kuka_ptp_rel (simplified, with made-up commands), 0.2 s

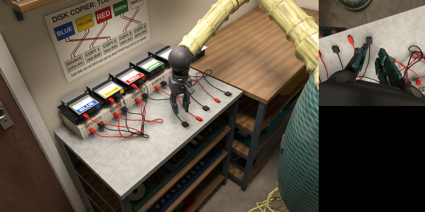R joints 120 52 55 127 -82 -70 -55, 584 -205 100, 1 1 -100, 83 55 2, 30. Torso joints 579. Camera 310 626 861, 31 -69 -65, -93 -35 -7

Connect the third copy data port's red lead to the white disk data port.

PTP_REL {A1 -0.19, A2 4.34, A3 -1.44, A4 3.70, A5 -3.33, A6 -0.45, A7 -15.85}
